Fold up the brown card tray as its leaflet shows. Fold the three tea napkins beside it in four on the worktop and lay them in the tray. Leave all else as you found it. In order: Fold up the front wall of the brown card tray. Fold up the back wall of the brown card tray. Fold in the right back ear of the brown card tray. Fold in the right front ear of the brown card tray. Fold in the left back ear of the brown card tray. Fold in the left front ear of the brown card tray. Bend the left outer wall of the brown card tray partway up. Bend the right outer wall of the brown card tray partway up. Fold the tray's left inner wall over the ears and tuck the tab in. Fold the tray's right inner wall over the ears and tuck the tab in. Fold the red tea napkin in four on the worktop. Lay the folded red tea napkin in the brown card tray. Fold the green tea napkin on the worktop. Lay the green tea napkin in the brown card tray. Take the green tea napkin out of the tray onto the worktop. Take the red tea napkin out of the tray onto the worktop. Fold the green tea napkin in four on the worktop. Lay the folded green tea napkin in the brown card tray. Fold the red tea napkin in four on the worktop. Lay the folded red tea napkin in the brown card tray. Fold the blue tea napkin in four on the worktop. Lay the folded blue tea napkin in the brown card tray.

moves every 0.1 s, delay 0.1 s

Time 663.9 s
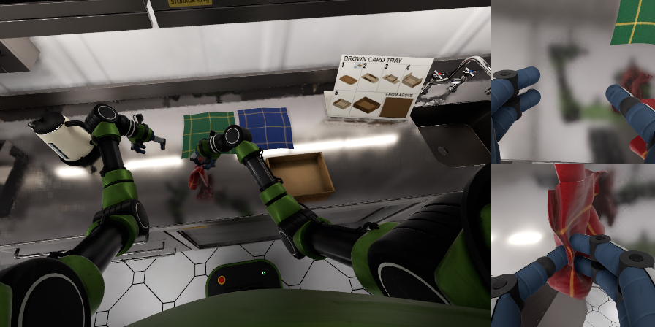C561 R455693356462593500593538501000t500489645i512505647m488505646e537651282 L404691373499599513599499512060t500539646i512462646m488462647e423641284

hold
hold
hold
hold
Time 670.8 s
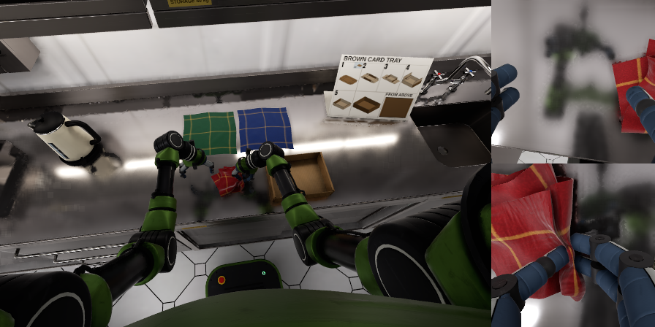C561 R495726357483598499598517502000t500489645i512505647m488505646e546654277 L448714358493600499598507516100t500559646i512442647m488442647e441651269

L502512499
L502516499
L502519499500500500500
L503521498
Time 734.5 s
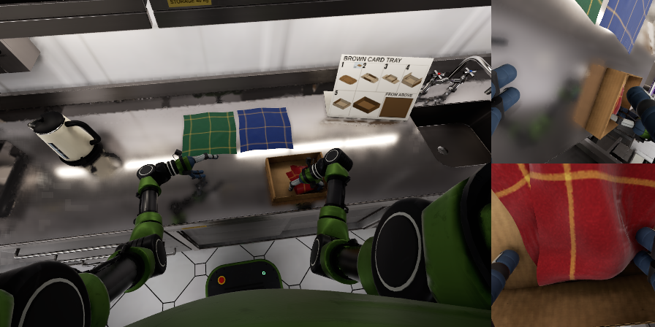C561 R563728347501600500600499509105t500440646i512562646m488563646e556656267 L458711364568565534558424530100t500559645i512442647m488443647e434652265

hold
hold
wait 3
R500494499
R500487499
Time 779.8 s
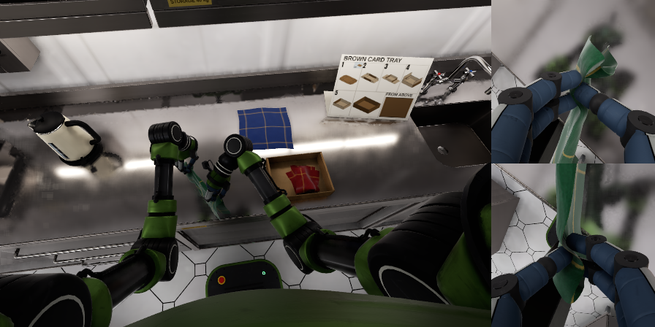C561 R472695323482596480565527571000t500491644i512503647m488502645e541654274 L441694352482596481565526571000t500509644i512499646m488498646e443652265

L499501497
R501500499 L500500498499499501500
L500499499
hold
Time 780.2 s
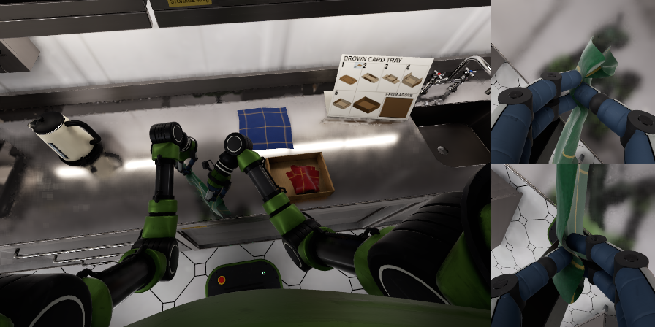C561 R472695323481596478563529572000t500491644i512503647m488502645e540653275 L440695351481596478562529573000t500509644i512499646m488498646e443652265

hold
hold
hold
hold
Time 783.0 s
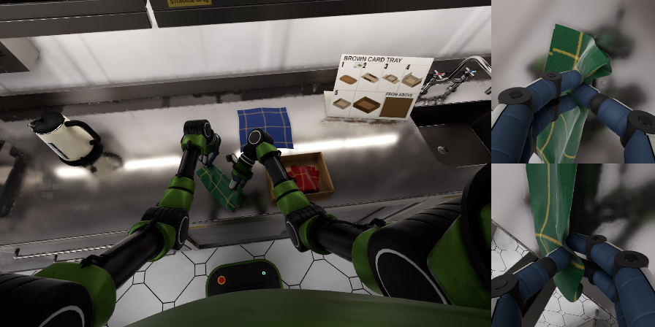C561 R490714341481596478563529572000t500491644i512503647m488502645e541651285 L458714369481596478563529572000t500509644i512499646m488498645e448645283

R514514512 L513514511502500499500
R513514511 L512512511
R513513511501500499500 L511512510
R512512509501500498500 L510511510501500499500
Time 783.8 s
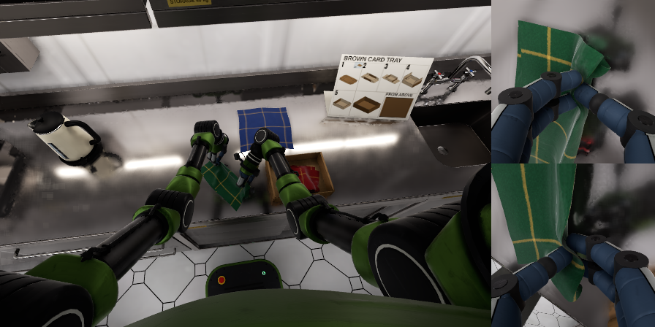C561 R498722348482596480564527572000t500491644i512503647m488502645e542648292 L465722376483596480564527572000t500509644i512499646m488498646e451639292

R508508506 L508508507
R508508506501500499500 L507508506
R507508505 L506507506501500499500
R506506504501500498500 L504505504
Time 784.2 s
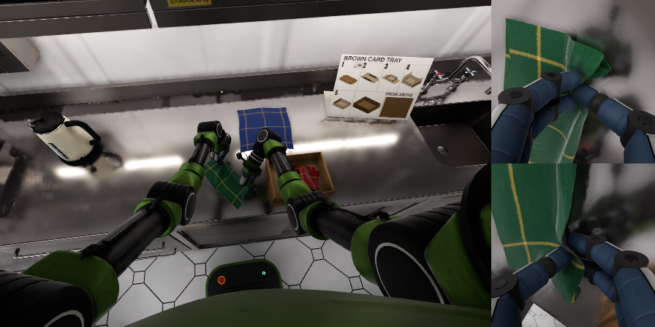C561 R500725351483597481564525573000t500491644i512503647m488502645e542647294 L468725379483597481563525573000t500509644i512499646m488498646e453636296

L502502502
hold
hold
hold
R501499499501499499500t500526485i500476486m500481489 L500499500502500499500t500474484i500521487m500519489
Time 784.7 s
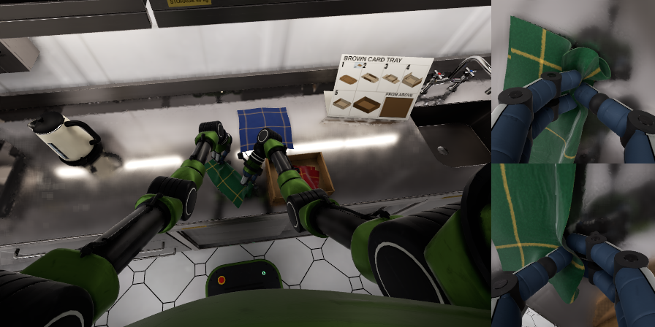C561 R501726352484597482564524573000t500491644i512503647m488502645e542647295 L469726380484597481564525573000t500509644i512499646m488498645e454633298

R502499500502499499500t500514492i500490492m500494495 L501499500503500499500t500486492i500508494m500507495
R502499501502499498500t500494499i500511498m500513500 L501499501503500498500t500506499i500488499m500487500
R503499501502500498500t500482502i500520500m500523502 L501499501503500498500t500518501i500478500m500477501
R502499501503500498500t500479503i500523500m500524502 L501500501503500498500t500521502i500475501m500476501
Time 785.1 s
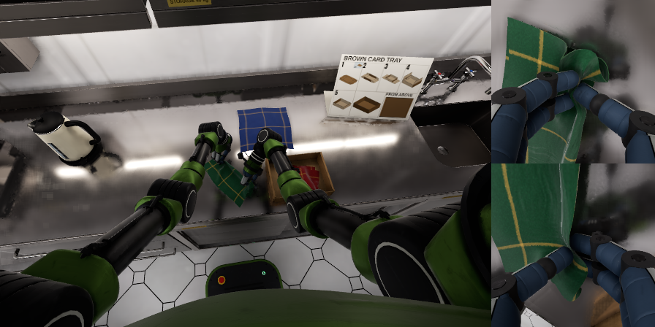C561 R502726352485597483564522574001t500490643i512507645m488508644e542647295 L469726380485598484564522573000t500511643i512494645m488492645e453634297

R502499502503500498500t500486502i500516501m500515501 L502500500503500498500t500513502i500484501m500485501
R502500502503500498500t500495500i500507500m500505500 L503499501503500498500
R503500502503500498500 L503499501502500498500m500499500
R503500501502500497500t500501500 L503499501502500498500
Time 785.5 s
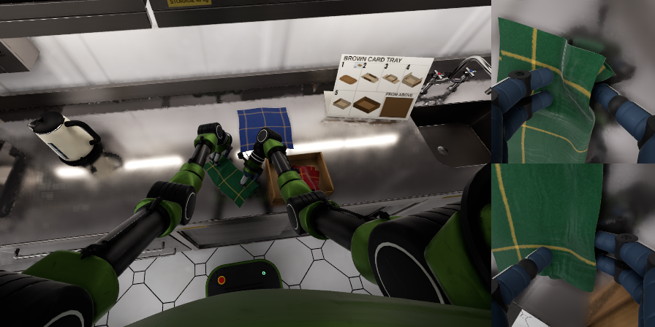C561 R502726353487598486564519574037t500472645i512526646m488526646e542647294 L470726381487598487565518574037t500527645i512474646m488474646e453635296

R503500501502500497500 L502499501502500498500
R502499501502500498500 L502499501503500497500
R502499501503500498500 L502499501
hold
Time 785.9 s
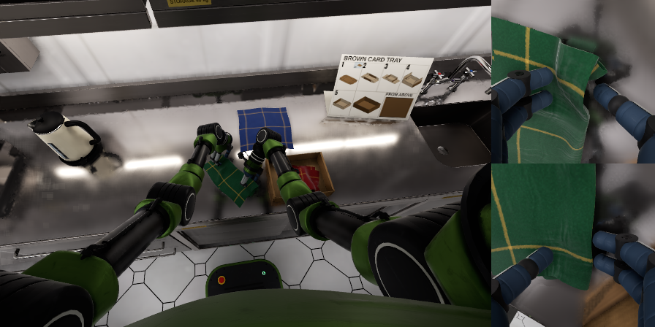C561 R503727354490599488564516575036t500473645i512526646m488526646e542647294 L471726382490599489565515574037t500528645i512474646m488474646e453636295

R501499500
hold
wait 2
R500495499t500496500i500504500m500504500 L500495498t500505500i500495500m500495500
R500491499500501500500 L500491498t500511500i500489500m500489500
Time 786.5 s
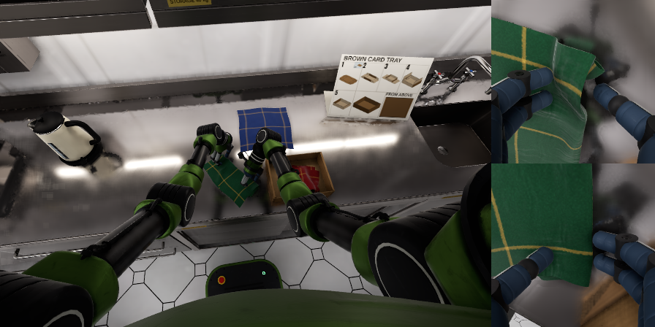C561 R504727354491599490565514575036t500473645i512526646m488526646e542648293 L471727382491599490565514575037t500528645i512474646m488474646e453636295

R500485499 L500486498501501499500
R500482499500502499500 L500482498t500506500i500494500
R501477498501504499500 L499478498501502499500
R502474498502506498500 L499476497501504498500
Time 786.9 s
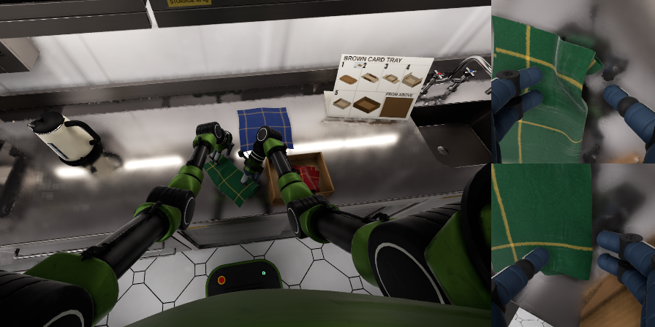C561 R504723354491599490565514574044t500469645i512530646m488530646e542648292 L471723382491599490566513574056t500538645i512464646m488464646e452638293

R509471497504510498500 L497475494502508498500
R517469497506514498500 L495475490503511497500
R526470495508517499500 L492476484503515497500
R530471495509519499500 L490477481503517496500
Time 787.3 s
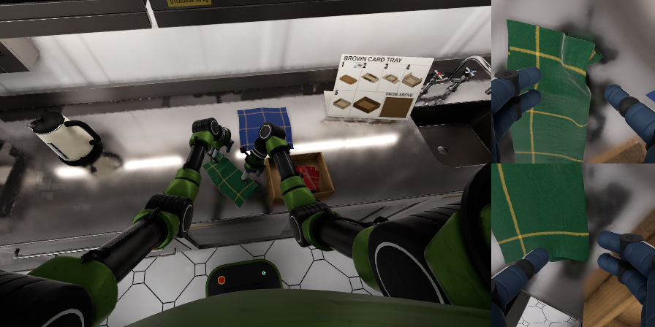C562 R511718351492600494572510569044t500469645i512530646m488530646e550654282 L477719378493599493571510570057t500538645i512464646m488463646e456644285

R532474495510519498500 L489480480503517496500
R529478495509517498500 L490484481503516496500
R521485497507512498500 L493489486502512497500
hold
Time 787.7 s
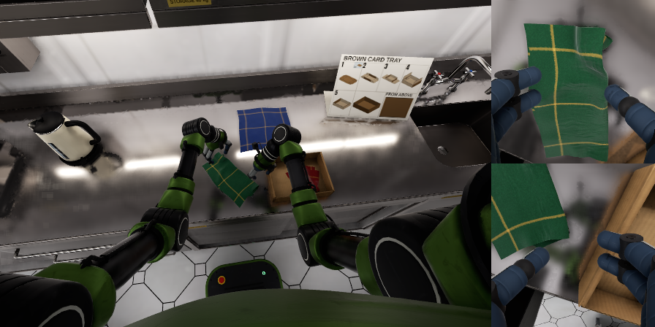C561 R516709356493600506585503553044t500469645i512530646m488530646e549657276 L469712378496600498583505556058t500538645i512463646m488463646e447648284

R505497499501503499500
hold
hold
hold
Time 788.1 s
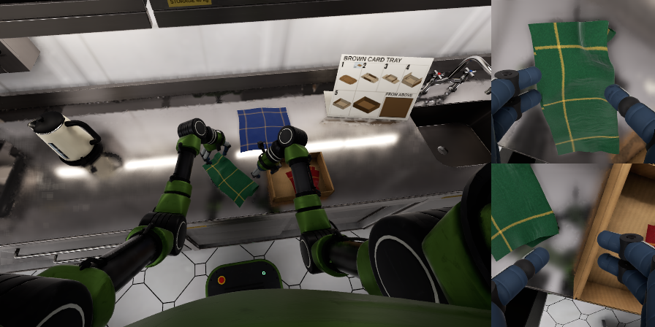C561 R518705354495599509588500548044t500469645i512530646m488530646e550655272 L467708374497600499586503552058t500538645i512463646m488463646e447647280

R501499499500501500500 L501499497500503500500
R502499499501502500500 L502499496500507499500
R503499499 L504500495500511499500
R504499499500503500500 L505500495500512499500
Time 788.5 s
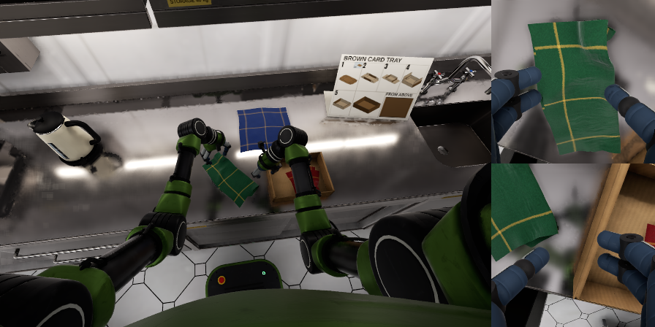C561 R519705353495599509588500548044t500469645i512530646m488530646e550655271 L467708374497600499587503549058t500538645i512463646m488463646e447647279

R504500499500503500500 L505500494500513500500
R505500499500503500500 L505500494500514500500
R505500499500504500500 L506500494500515500500
R506499499500504500500 L506500493500516499500
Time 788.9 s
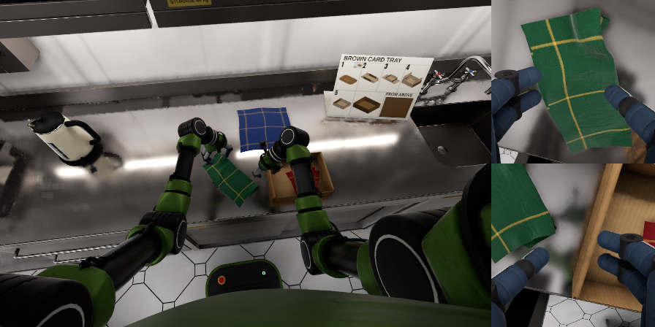C561 R520705354495599509589500545044t500469645i512530646m488530646e550655271 L469709373498600499593503537058t500538645i512463646m488463646e447646280

R506499499500504500500 L506500493500517499500
R506499499501504500500 L506500492500518499500
R506499499501504500500 L507500493500519499500
R507499499501505500500 L507501492500520499500
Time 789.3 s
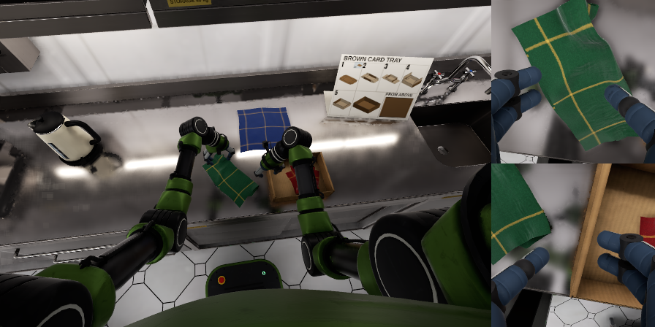C561 R522705354496599510591500541044t500469645i512530646m488530646e551655270 L471709371498600499598502520058t500538645i512463646m488463646e447646281

R508499500500505500500 L508501492500521499500
R508499500500506500500 L507502492500522500500
R508499500500506500500 L507502492500522500500
R508500499500506500500 L507503492500522500500
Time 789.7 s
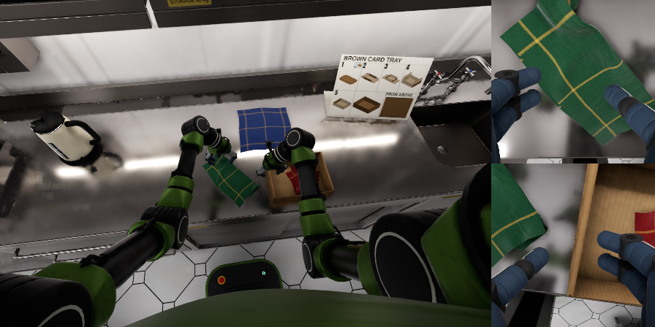C561 R524705354496599510593500536044t500469645i512530646m488530646e551655268 L473709369499600500600501498058t500538645i512463646m488463646e448645283

R508500499501505500500 L507503491500523499500
R509500499501505500500 L507503491500523499500
R509499499501506500500 L507503491500524500500
R509499499500506500500 L508505491500524500500
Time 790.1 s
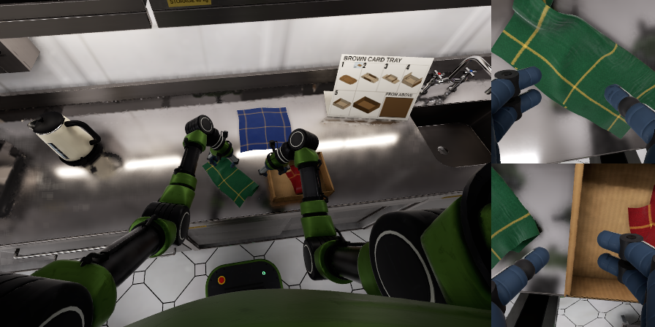C561 R527707356497599511596500529044t500469645i512530646m488530646e551658269 L476713369499600500596501473058t500538645i512463646m488463646e449646288

R508499499500506500500 L508507491500525500500
R508499500500505500500 L507510492499525500500
R508499500500505500500 L507511493500524500500
R507499500500505500500 L506513493500522500500
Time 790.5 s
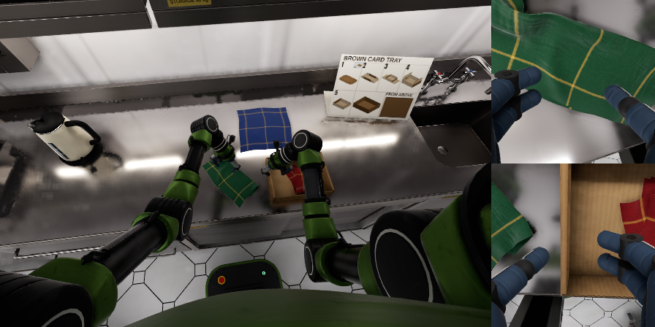C561 R530707356497599511597500523044t500469645i512530646m488530646e552658267 L479715367499600501586501448058t500538645i512463646m488463646e451644291

R507499499501505500500 L505513493500518500500
R506499499501505500500 L503513495500514500500
R506499499501505500500 L502513496500510500500
R506499499500504500500 L501513497500507500500
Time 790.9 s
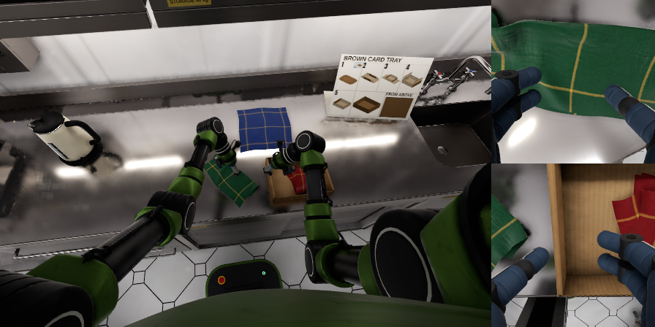C561 R533707356498599512598500518044t500469645i512530646m488530646e552659266 L480720365499600501573501431058t500538645i512463646m488463646e453642294

R506500499500504500500 L500513498500505500500
R505500499500504500500 L500513498
R504500499 L499513499500503500500
R504499499500503499500 L499513499
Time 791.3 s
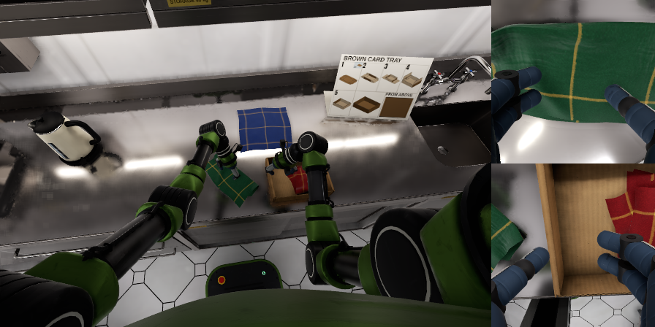C561 R535707356498599512599500514044t500469645i512530646m488530646e552659266 L481724365499600500568501426058t500538645i512463646m488463646e454640297

R504499499500503499500 L499513499
R504499499 L500513498
R503499499500502500500
L500504499
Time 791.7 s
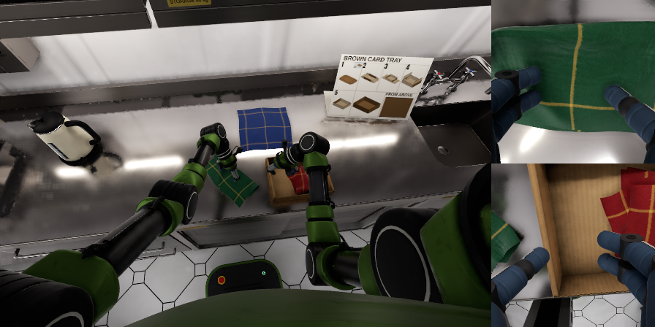C561 R536707356499599512599500510044t500469645i512530646m488530646e552659265 L481728365499600500567501425058t500538645i512463646m488463646e454637300

hold
hold
hold
L499499498
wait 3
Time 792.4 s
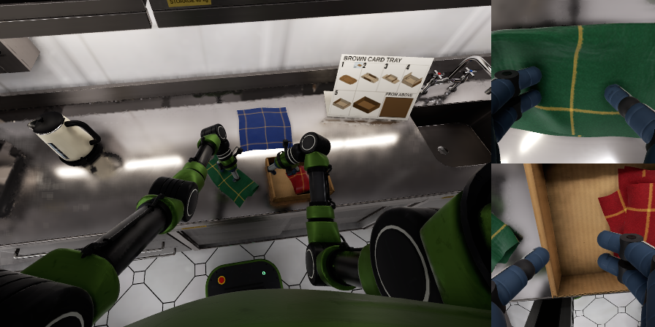C561 R536707356499599512600500509044t500469645i512530646m488530646e552659265 L481730365499600500567501425058t500538645i512463646m488463646e454636301

hold
R499499499
L499499498
hold
R499499499
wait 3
L500500498
L500502498
hold
L499503499
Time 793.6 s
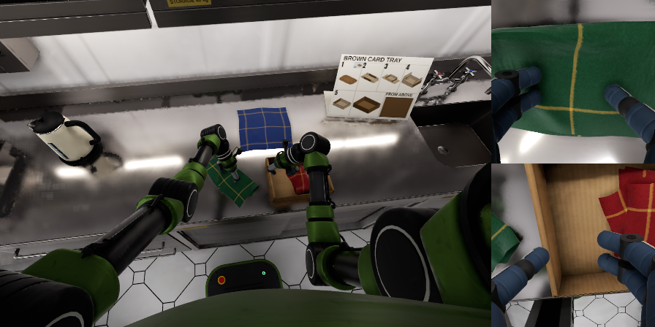C561 R536707356499599512600500509044t500469645i512530646m488530646e552659265 L481730364499600500567501425058t500538645i512463646m488463646e454637300

L499503499
L499503499
L499503499
hold
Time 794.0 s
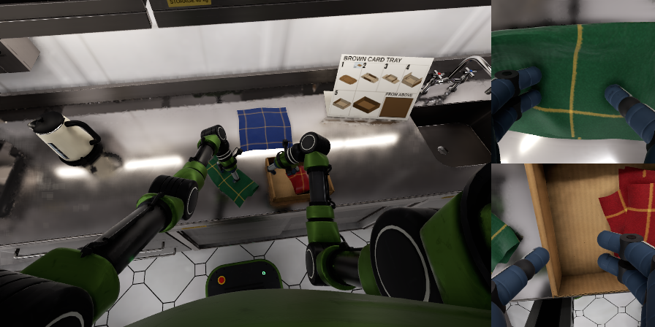C561 R536707356499599512600500509044t500469645i512530646m488530646e552659265 L481731365499600500566501425058t500538645i512464646m488463646e454635302

hold
hold
hold
Lt500495500i500505500m500505500
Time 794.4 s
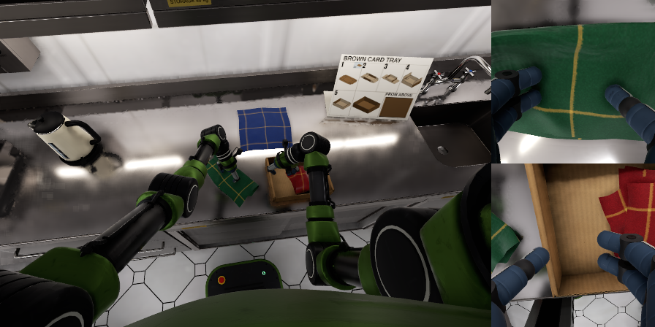C561 R536707357499599512600500509044t500469645i512530646m488530646e552659266 L480731365500600500566500425058t500539645i512464646m488463646e455635303

hold
L499502498
L499501497t500495500i500505500m500505500
hold
L499502497t500496500i500504500m500504500
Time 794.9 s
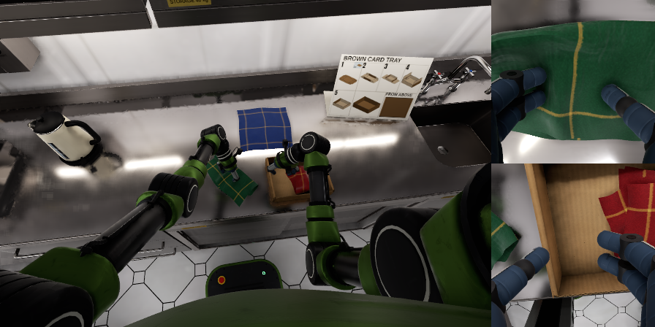C561 R536707357499599512600500509044t500469645i512530646m488530646e552659265 L480731365500600500567500425049t500534645i512468646m488468646e454635303

Lt500496500i500504500m500504500
Lt500496500i500504500m500504500
Lt500496500i500504500m500504500
Lt500496500i500504500m500504500
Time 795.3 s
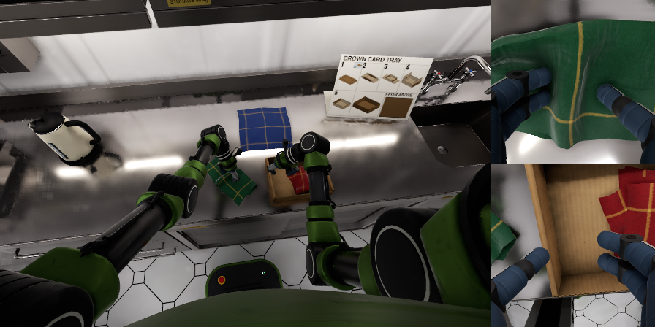C561 R536707357499599512600500509044t500469645i512530646m488530646e552659265 L480731365500600500567501425041t500530645i512473646m488472646e455635303

Lt500496500i500504500m500504500
Lt500496501i500504501m500504501
L499501497t500496501i500504501m500504501
Lt500496500i500504500m500504500
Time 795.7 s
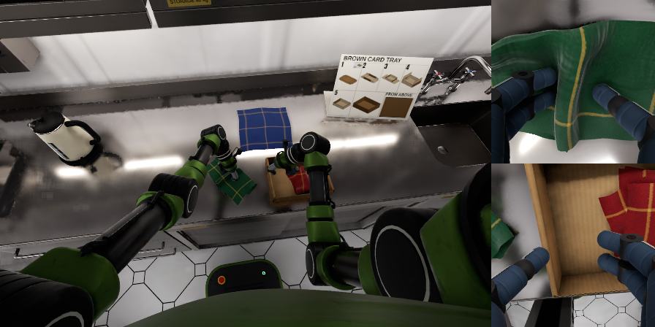C561 R536707357499599512600500509044t500469645i512530646m488530646e552659265 L480731365500600500567501425032t500526645i512477646m488477646e454635303

L499502497t500495500i500505500m500505500
Lt500495500i500505500m500505500
Lt500496500i500505500m500505500
Lt500496500i500505500m500505500
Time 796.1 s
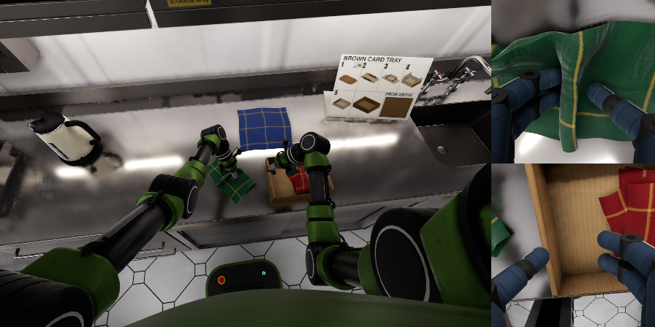C561 R536707357499599512600500509044t500469645i512530646m488530646e552659265 L480731365500600500567501425023t500522645i512481647m488481647e454635302

Lt500496500i500505500m500505500
Lt500496500i500505500m500505500
Lt500496500i500505500m500505500
Lt500496500i500505500m500506500
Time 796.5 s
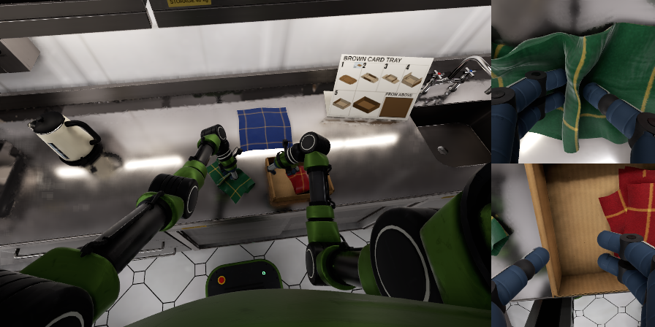C561 R536707357499599512600500509044t500469645i512530646m488530646e552659265 L480731365499600501567501425013t500517645i512487647m488486647e455635302

Lt500496500i500505500m500506500
Lt500495500i500506500m500506500
Lt500495500i500506499m500506499
Lt500495500i500506499m500506499
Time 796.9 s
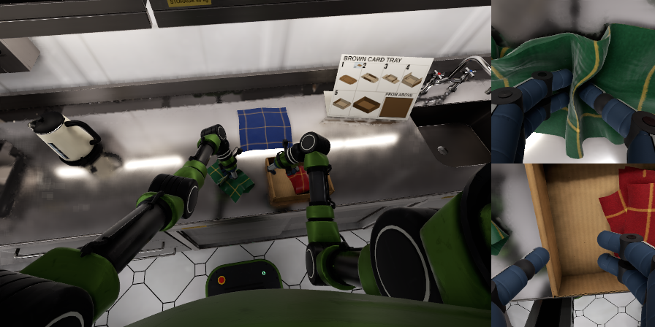C561 R536707357499599512600500509044t500469645i512530646m488530646e552659265 L480731365499600501567501425004t500513645i512492647m488491647e455635302

Lt500499500i500506500m500506500
L499502497i500504499m500507499
L499502496t500497499m500503499
Lt500485494i500511495m500510495
Lt500475487i500519490m500518490
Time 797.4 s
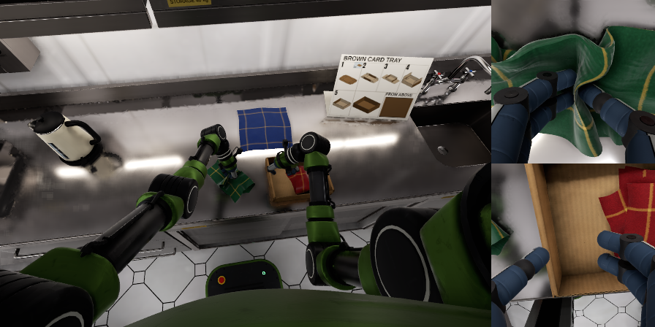C561 R536707357499599512600500509044t500469645i512530646m488530646e552659265 L480731365499600501567501425002t500513646i512495648m488495648e455635302

Lt500469481i500525485m500524485
Lm500524486
Lt500470482i500525486
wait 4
L499502497
hold
hold
hold
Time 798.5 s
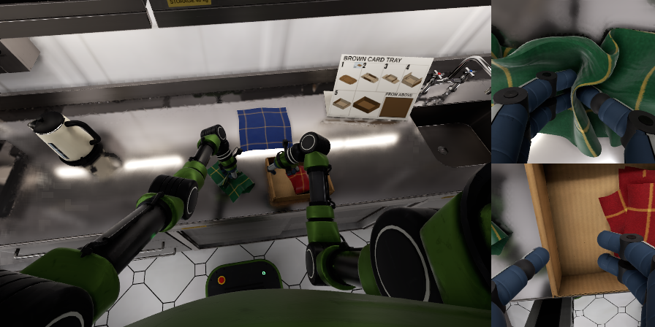C561 R536707357499599512600500509044t500469645i512530646m488530646e552659265 L480731365499600501567501425000t500511645i512495647m488495647e454635302

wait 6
L499501497
hold
L499502497
hold
hold
hold
hold
hold
L500497497
L500492497
L500486497
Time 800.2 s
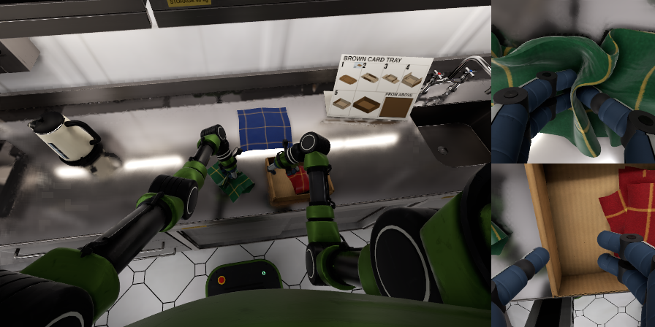C561 R536707357499599512600500509044t500469645i512530646m488530646e552659265 L480731365499600501567501425000t500511645i512495647m488495647e454635302

L499482499
L499481498
L499480498500500499500
L499479498
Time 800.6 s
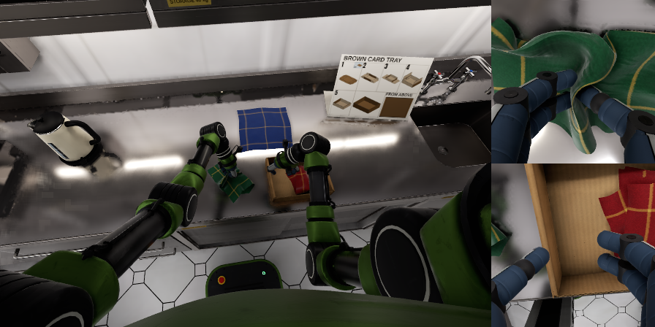C561 R536707356499599512600500509044t500469645i512530646m488530646e552659265 L480726364499600501567501425000t500511645i512495647m488496647e454639298

L499478498
L499477498
L500476498500499499500
L500475498
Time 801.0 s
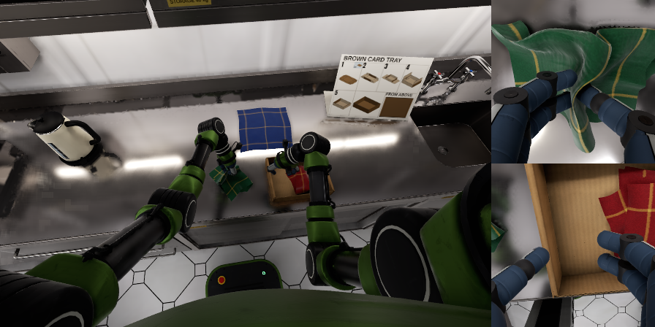C561 R536707356499599512600500509044t500469645i512530646m488530646e552659265 L480719364500600501567500425000t500511645i512495647m488496647e453641295

L500473498501497499500
L499472497501495499500
L499471496502492498500
L499470497502489498500
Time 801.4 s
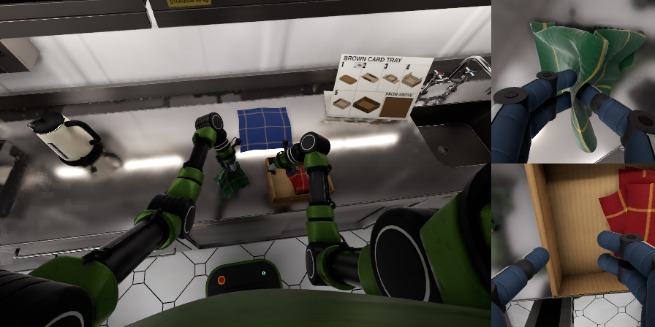C561 R536707356499599512600500509044t500469645i512530646m488530646e552659265 L480711364501600501569500428000t500510645i512495647m488496647e452643292

L498471496502487498500
L498472496501485499500
L498474496501484499500
L498476496500482500500
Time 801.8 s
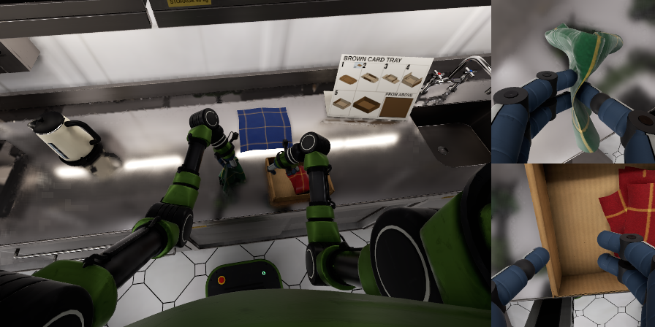C561 R536707356499599512600500509044t500469645i512530646m488530646e552659265 L480702363503600504579500438000t500510645i512495647m488496647e451646287

L497478496500481500500
L497481495500479500500
L497484495500479500500
L496488494500479500500
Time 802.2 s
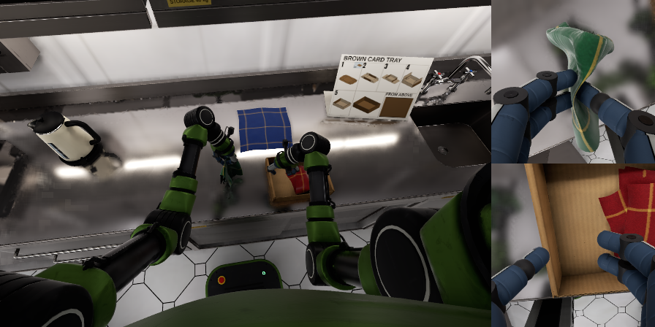C561 R536707357499599512600500509044t500469645i512530646m488530646e552659265 L479696362502600504590500456000t500510645i512495647m488496647e449649283

L496491495500480500500
L496495495500481500500
L496496495499481500500
L496497495499482500500
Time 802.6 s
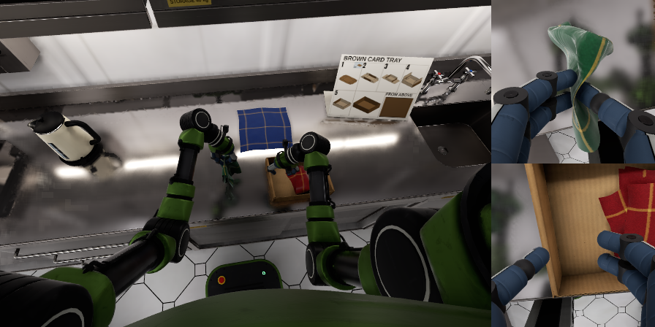C561 R536707357499599512600500509044t500469645i512530646m488530646e552659265 L478693361501600504597500476000t500510645i512495647m488496647e448651279

L495498495498483500500
L495498496499485500500m500523487
L495499496498485500500
L496499496498486500500
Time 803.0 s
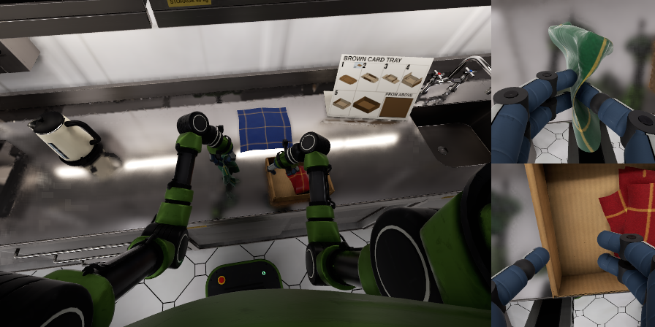C561 R536707357499599512600500509044t500469645i512530646m488530646e552659265 L477692360500600503600500494000t500510645i512495647m488496647e448652276

L496499496498487500500
L497499496498487500500
L497499496499488500500
L497499496499491500500
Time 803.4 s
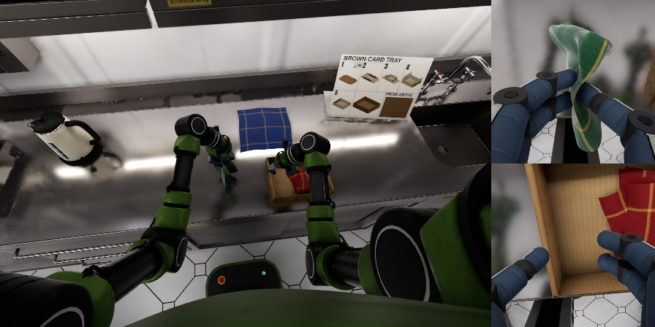C561 R536704355499599512599500510044t500469645i512530646m488530646e552656264 L475690357500600500600500510000t500510645i512495647m488496647e447650271

L498499497
hold
hold
hold
